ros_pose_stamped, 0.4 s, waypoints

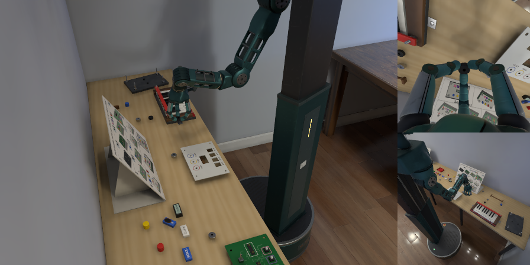R 268 383 110, 3 8 -100, -85 52 1, 19, tips 0 -16 151, 16 9 152, -16 9 151. Base. Camera -797 1177 954, 62 -53 -58, -67 -74 -3
pose: {position: {x: 0.2676, y: 0.3834, z: 0.1100}, orientation: {x: -0.487, y: 0.872, z: 0.026, w: 0.032}}
gripper: {position: 0.0186}
thumb: {thumb_x: 0.0000, thumb_y: -0.0163, thumb_z: 0.1514}
index: {index_x: 0.0156, index_y: 0.0090, index_z: 0.1515}
middle: {middle_x: -0.0160, middle_y: 0.0092, middle_z: 0.1513}
base: {forward: 0.0000, left: 0.0000, turn_left: 0.000}

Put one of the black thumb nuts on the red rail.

pose: {position: {x: 0.3499, y: 0.3632, z: 0.1081}, orientation: {x: -0.718, y: 0.696, z: 0.002, w: -0.001}}
gripper: {position: 0.0037}
thumb: {thumb_x: 0.0000, thumb_y: -0.0054, thumb_z: 0.1459}
index: {index_x: -0.0014, index_y: 0.0010, index_z: 0.1415}
middle: {middle_x: 0.0010, middle_y: 0.0012, middle_z: 0.1423}
base: {forward: 0.0000, left: 0.0000, turn_left: 0.001}
